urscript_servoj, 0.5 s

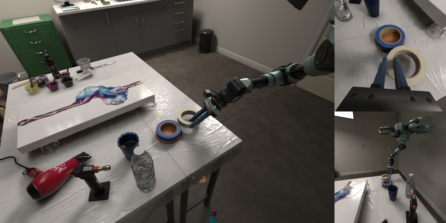R joints 95 52 -115 132 -151 58 24, 469 14 784, 66 25 -70, 35 -93 0, 18. Torso joints 501. Camera 430 580 1349, 19 -73 -66, -97 -22 -4
servoj([1.6535, 0.9013, -1.9987, 2.2954, -2.6377, 1.0052, 0.4259])
rq_move(197)
set_torso([0.501])

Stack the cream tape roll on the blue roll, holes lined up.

servoj([1.2015, 0.7711, -1.6575, 2.2286, -2.7789, 1.3451, 0.6544])
rq_move(255)
